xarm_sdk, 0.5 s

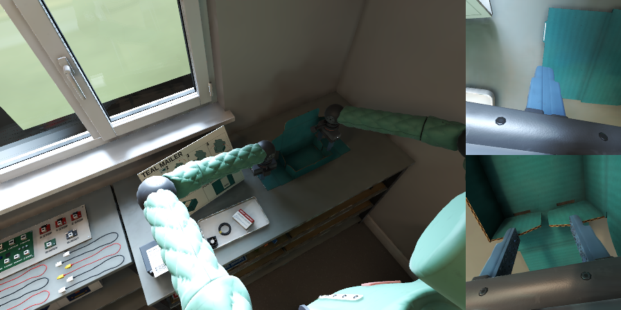R 845 -371 79, 1 0 -100, 98 20 1, 63. L 764 -20 45, 0 1 -100, 9 -100 -1, 0. Base. Camera 112 257 1180, 58 -13 -80, -26 -96 -4
right.set_servo_cartesian([844.8, -370.8, 78.7, 179.7, 0.2, 101.7])
right.set_gripper_position(488)
left.set_servo_cartesian([764.4, -20.5, 44.5, -179.7, -0.1, 5.4])
left.set_gripper_position(0)
base.move(0.0, 0.0, 0.0)

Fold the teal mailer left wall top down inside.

right.set_servo_cartesian([843.5, -370.9, 71.7, 180.1, 0.0, 101.9])
right.set_gripper_position(491)
left.set_servo_cartesian([764.4, 0.9, 32.4, -179.7, -0.1, 12.1])
left.set_gripper_position(1)
